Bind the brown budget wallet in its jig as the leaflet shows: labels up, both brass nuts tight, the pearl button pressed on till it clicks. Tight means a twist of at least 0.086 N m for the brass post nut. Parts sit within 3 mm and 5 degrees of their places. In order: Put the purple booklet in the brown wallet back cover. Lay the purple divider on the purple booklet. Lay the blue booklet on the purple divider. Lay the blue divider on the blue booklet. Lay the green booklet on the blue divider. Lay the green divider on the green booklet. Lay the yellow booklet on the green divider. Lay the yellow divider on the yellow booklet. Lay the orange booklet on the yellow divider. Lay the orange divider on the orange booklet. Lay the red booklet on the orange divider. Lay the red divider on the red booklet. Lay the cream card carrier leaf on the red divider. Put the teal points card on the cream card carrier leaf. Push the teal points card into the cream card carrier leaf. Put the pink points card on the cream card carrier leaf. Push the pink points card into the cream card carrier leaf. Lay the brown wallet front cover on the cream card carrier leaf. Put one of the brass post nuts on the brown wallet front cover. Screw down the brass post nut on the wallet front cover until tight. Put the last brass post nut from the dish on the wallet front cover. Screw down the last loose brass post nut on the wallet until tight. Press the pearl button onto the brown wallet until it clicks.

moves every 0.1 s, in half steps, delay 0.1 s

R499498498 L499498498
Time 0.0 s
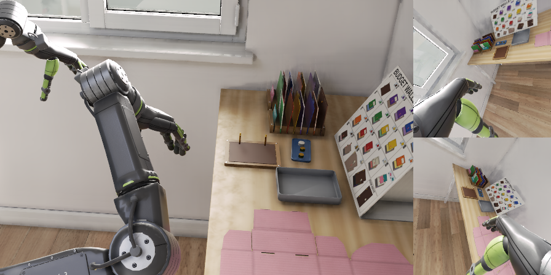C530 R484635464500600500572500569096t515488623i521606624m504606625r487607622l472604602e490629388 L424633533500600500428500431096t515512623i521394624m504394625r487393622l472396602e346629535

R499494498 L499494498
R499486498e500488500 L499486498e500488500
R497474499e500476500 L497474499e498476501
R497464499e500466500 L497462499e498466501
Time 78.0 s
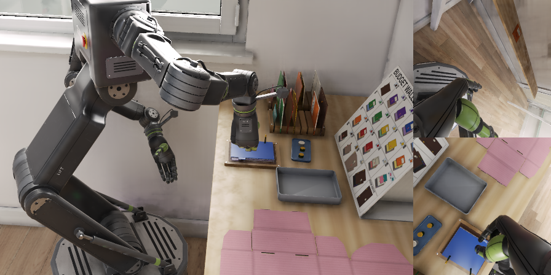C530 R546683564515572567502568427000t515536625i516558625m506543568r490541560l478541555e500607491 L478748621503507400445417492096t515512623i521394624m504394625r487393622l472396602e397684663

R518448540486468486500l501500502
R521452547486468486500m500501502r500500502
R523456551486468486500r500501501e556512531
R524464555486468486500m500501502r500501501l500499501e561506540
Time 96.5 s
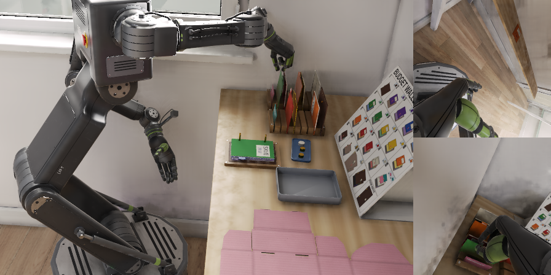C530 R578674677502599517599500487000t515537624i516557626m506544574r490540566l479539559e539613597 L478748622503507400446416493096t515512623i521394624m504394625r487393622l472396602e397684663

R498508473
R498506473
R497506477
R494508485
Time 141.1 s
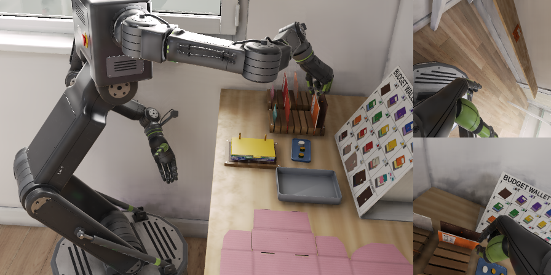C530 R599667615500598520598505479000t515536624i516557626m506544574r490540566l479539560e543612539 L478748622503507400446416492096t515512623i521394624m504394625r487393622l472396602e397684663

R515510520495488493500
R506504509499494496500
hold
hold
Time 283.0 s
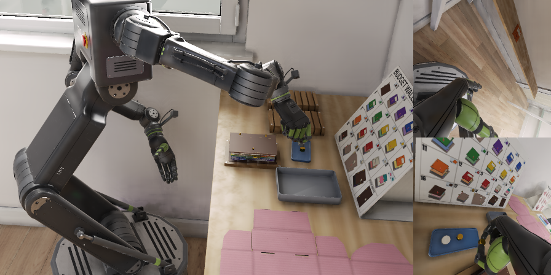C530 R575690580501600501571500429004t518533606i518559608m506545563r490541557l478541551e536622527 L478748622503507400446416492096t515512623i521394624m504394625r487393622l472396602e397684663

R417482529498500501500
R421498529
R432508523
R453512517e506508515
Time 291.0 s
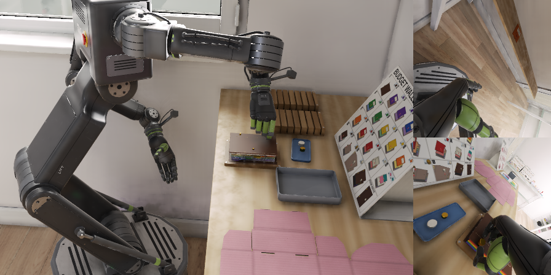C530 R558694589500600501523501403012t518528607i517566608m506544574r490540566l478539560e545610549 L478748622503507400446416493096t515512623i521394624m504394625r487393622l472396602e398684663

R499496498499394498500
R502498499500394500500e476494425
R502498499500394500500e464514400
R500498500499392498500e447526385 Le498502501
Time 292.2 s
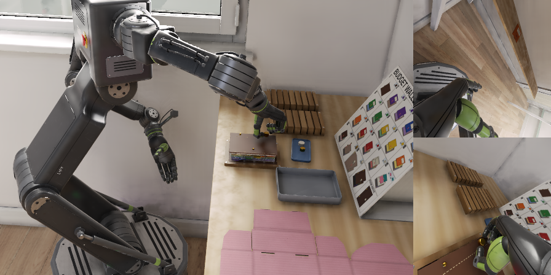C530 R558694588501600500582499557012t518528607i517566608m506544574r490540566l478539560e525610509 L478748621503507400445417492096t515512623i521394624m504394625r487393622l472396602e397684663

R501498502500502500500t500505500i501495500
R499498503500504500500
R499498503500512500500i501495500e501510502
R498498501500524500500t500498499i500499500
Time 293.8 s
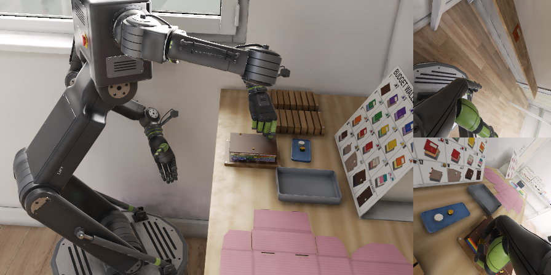C530 R558694589500600501519501402003t519534606i518559608m507544565r490540558l479539553e544616546 L478748622503507400446416492096t515512623i521394624m504394625r487393622l472396602e397684663

R499500503501608502500t501513493r500501499l500501499e501514513
R499500503503608501500i502487492m500501499
R499500503503608501500r500501499l500501499
R501500502503606501500r500501499
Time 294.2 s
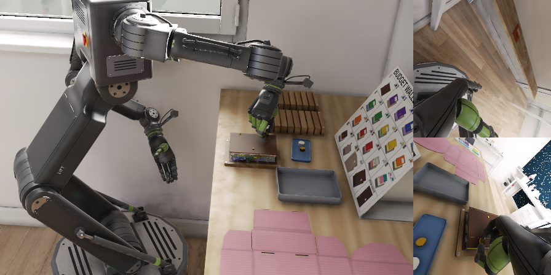C530 R557694590500600500434500425003t518534606i520559608m507545563r490542557l478541551e544619549 L478748622503507400446416492096t515512623i521394624m504394625r487393622l472396602e398684663

R502500499500606500500
R502500499500606500500
R502500499502608499500
R501500497502608499500
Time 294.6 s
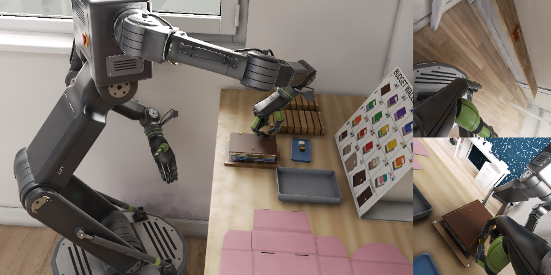C530 R558694590500600499401500484004t518534606i521559608m507545562r490542556l478541551e543621542 L478748622503507400446416492096t515512623i521394624m504394625r487393622l472396602e398684663

R501500497502606499500
R501500497502608499500
R499500498502606499500
R499500496500606500500
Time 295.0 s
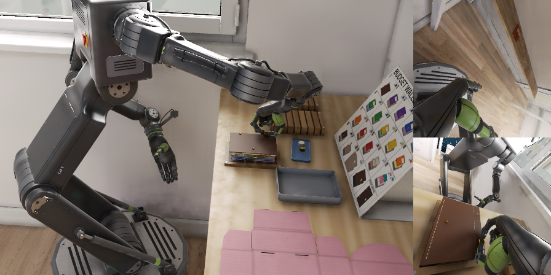C530 R559694590500600500427500568003t518534606i521559608m507545562r490542556l478541551e533621521 L478748622503507400446416492096t515512623i521394624m504394625r487393622l472396602e398684663

R499500496500602500500
R499500496502596499500
R497500499502576499500
R496500500502542499500
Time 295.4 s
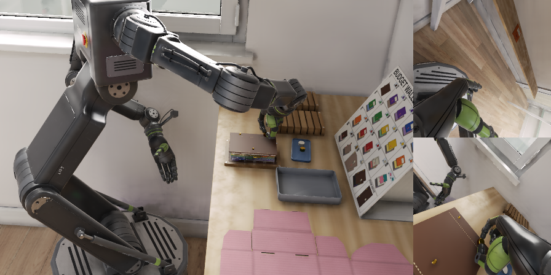C530 R559694589500600500483500599003t518534606i521559608m507545562r490542556l478541551e526618511 L478748621503507400446416492096t515512623i521394624m504394625r487393622l472396602e398684663

R496500501
R496500501499500498500
hold
Rt503513493r500501500
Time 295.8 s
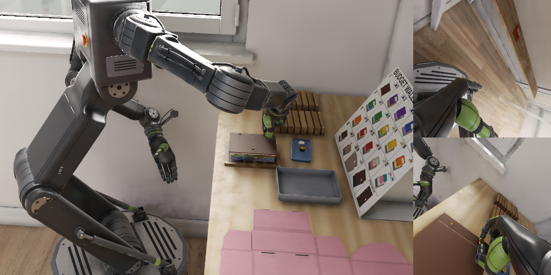C530 R559694589500600501502499600003t518534606i521559608m507545562r490542556l478541551e523617508 L478748621503507400446416492096t515512623i521394624m504394625r487393622l472396602e398684663

R496500501500496500500t502508496i499491495
R496500501500490500500t500501499i499498499r499500500
R496500501499470498500t500498500i501502500r500499500
R497498503499432498500t500496500i501504500
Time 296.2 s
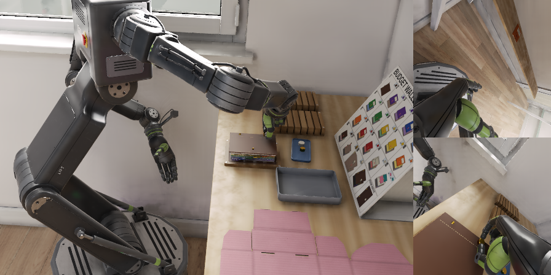C530 R559694589500600501499499600004t518534606i520559608m507545562r490543556l478541551e524617508 L478748622503507400446416492096t515512623i521394624m504394625r487393622l472396602e398684663

R500496504499404498500t500494502i501505500
R500496506500392500500t499496500
R498496505500392500500i499502500m500499505r500498502l501498502
R497496503499392498500i498501500m500499506r500499506l500498505
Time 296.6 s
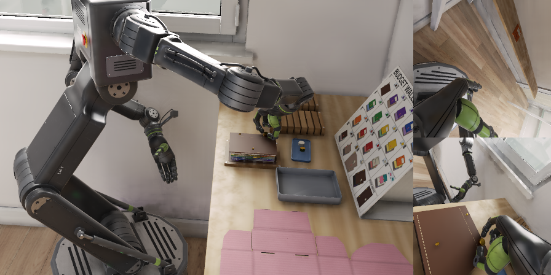C530 R558694590500600500433500574012t517528606i521565608m507545563r490542556l478541551e534622523 L478748621503507400446416492096t515512623i521394624m504394625r487393622l472396602e398684663

R496498501499390498500i497501500m500500506r500499505l500498505e543500586
R496498501497390499500m500500506
R498496501497390499500t500500501m500500505r500500502
R498496501499392498500i499500500m500499504r500500502l501500502
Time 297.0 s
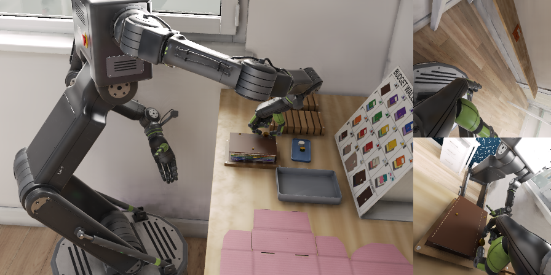C530 R558695590500600501401500512012t517528606i518566608m507544570r490540561l478539556e540622536 L478748622503507400446416492096t515512623i521394624m504394625r487393622l472396602e397684663

R498498501499392496500
R497498499499392496500m500500501r500500502
R499496498499392496500r500500502l500500502e512474534
R499496498497392497500r500500502e510454526
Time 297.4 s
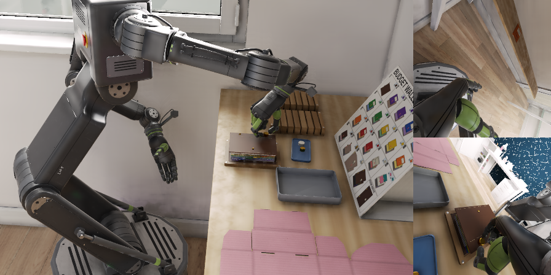C530 R557695590500600501423501436012t517528607i517566608m507543574r490540564l479539558e544621547 L478748622503507400446416492096t515512623i521394624m504394625r487393622l472396602e397684663

R499496498497392499500e508456520
R499498498500394500500r500500501
R499498496499392498500
R499498496499392498500
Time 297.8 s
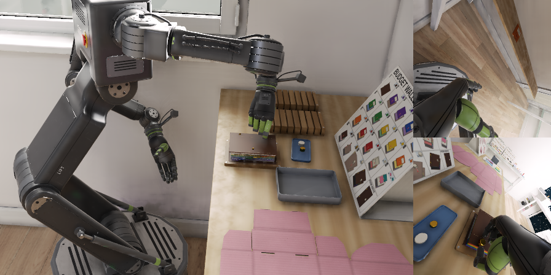C530 R558694589500600501493501400012t517528607i517566608m507544574r490540566l479539559e545613550 L478748622503507400446416493096t515512623i521394624m504394625r487393622l472396602e397684663

R499498498499394498500
R500498500499394498500
R502498499500394500500
R502498499500392500500e470498411
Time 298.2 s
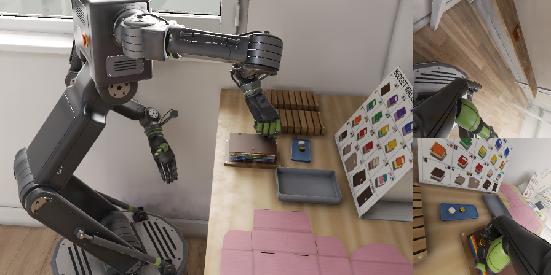C530 R558694589500600501568500427012t517528607i517566608m507544574r490540566l479539559e544608543 L478748622503507400446416492096t515512623i521394624m504394625r487393622l472396602e397684663

R500498500500392500500e456516391
R500500500501392497500e438526385 Le496504501
R502500499501394497500e428524386
R504498499501394497500
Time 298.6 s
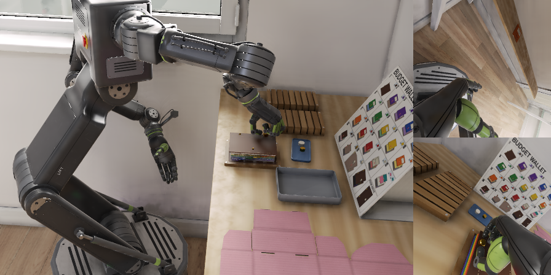C530 R558695589499600500600501499012t517528607i517566608m507544574r490540566l479539559e535610522 L478748622503507400446416492096t515512623i521394624m504394625r487393622l472396602e397685663

R506498500501408497500
R505496502502450499500
hold
hold
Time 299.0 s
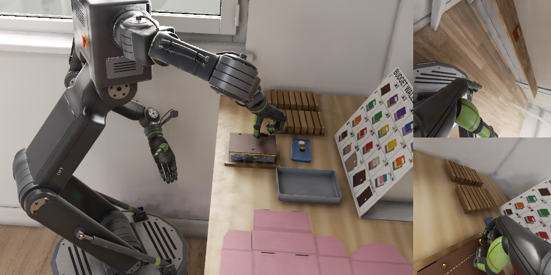C530 R558695589500600500582500557012t517528607i517566608m507544574r490540566l479539559e525610509 L478748621503507400445417492096t515512623i521394624m504394625r487393622l472396602e397685663

hold
R500498500
Rt500504500i500497500
R498498501500502500500t501505500i501495500
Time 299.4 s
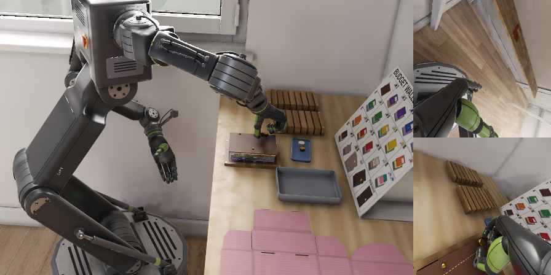C530 R559695589500600500582500557012t517528607i517566608m507544574r490540566l479539559e525610509 L478748622503507400446416492096t515512623i521394624m504394625r487393622l472396602e397685663

R499498503500506500500e497508499
R499498503500514500500i500495500e498518501
R500500500500524500500t500499499i500499499
R498500501500554500500t501507496i501493496m500500498r500500498l500501499
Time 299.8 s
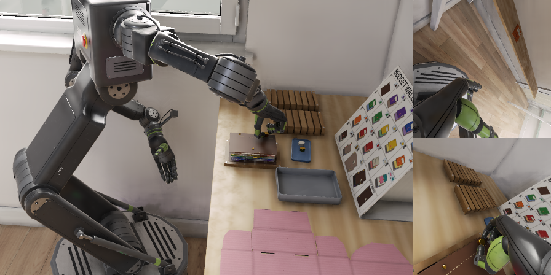C530 R558695588500600500586500551005t517532607i518560608m507544574r490540566l479539559e525612509 L478748621503507400446416492096t515512623i521394624m504394625r487393622l472396602e397684663

R497500503500586500500t502516490i503485490m500500497r500500497l501500497
R497498503500602500500t503523486i505480486m500500497e554524575
R497498503500606500500t503521488i504481487m500500497r500500497l501501497e559516593
R497498503498608501500t503522487i503479487m500500497r500500497l501500497
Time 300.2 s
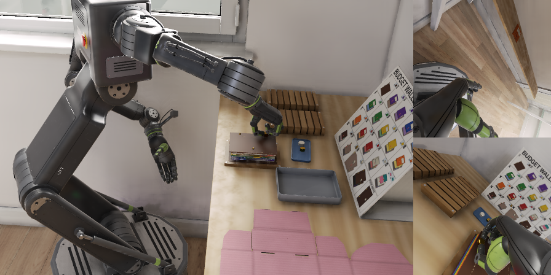C530 R558695588500600501600500490003t518534606i519559607m507544571r490540563l479539557e535616523 L478748621503507400445417492096t515512623i521394624m504394625r487393622l472396602e397684663

R497498503498608501500m500500497l500500498
R497500503499608503500t503520488i504480488m500500497r500500497l500500498
R497500503499606503500t503518489i504482489m500500497l500500498e525512572
R497502503499608503500t502516490i503484490m500500497r499501497l500501498e526480576
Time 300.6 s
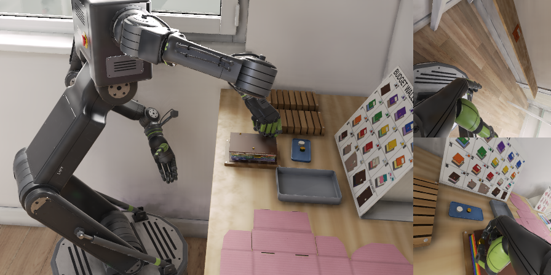C530 R558694588501600501570500428003t517534606i518559608m507544567r491540560l479539554e540621535 L478748622503507400445417492096t515512623i521394624m504394625r487393622l472396602e397684663

R497502503499608503500t502515491i503485491m500500497l500501498e523458568
R499500503501608502500t502514492i503486492e515468554
R500500504501608502500t502513493i502487493m500501498r500501499l500501499
R499500503501608502500
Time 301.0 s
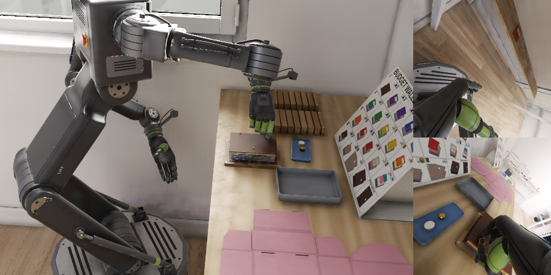C530 R557695589500600500497500400003t517533606i518559607m507544564r490541557l479541552e545615549 L478748622503507400446416493096t515512623i521394624m504394625r487393622l472396602e397684663

R501500502501608502500r500501499l500501499
R501500502500608500500t502512493r500501499
R501500502502608499500i502488493e493512471
R502500499503606501500
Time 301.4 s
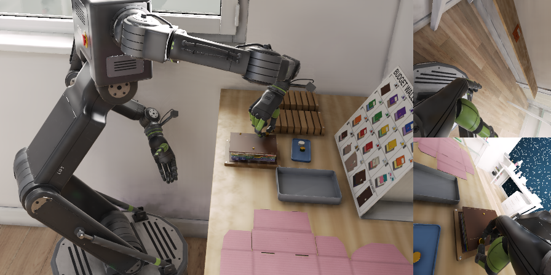C530 R558695590500600500426500433003t517533606i518559608m507545563r490542556l478542551e544620549 L478748622503507400446416492096t515512623i521394624m504394625r487393622l472396602e397684663

R502500499503608501500
R502500499500608500500
R501500497500608500500
R501498497502608499500
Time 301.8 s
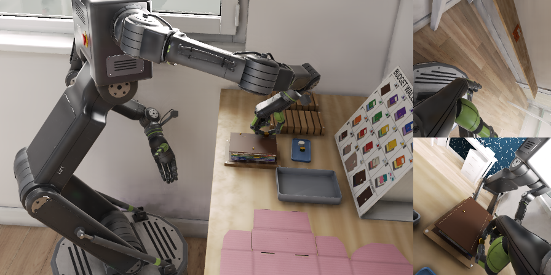C530 R558695590500600500400500506004t517533606i518559607m507545563r490542556l478542551e541621539 L478748622503507400446416492096t515512623i521394624m504394625r487393622l472396602e398684663

R501498497502608499500
R501500497502608499500
R499500498502606499500
R499500496500600500500
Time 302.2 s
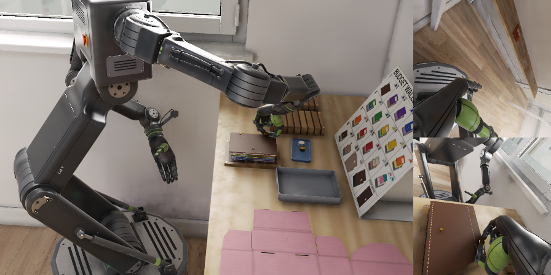C530 R559695590500600500443500582003t517533606i518559607m507545563r490542556l478542551e530620517 L478748621503507400446416492096t515512623i521394624m504394625r487393622l472396602e398684663

R499500496500594500500
R497500497502574499500
R497498499502540499500
hold
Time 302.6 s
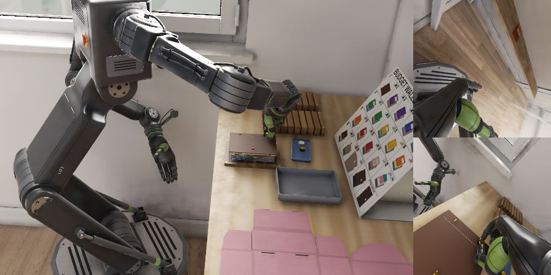C530 R559695589500600500496500600003t517534606i518559608m507545563r490542556l478542551e524617509 L478748622503507400445416492096t515512623i521394624m504394625r487393622l472396602e398684663

hold
R498500501499492498500t502510495i502489494
R498500501499478498500t501504498i501495498
R496498501499444498500t500499500i500501500
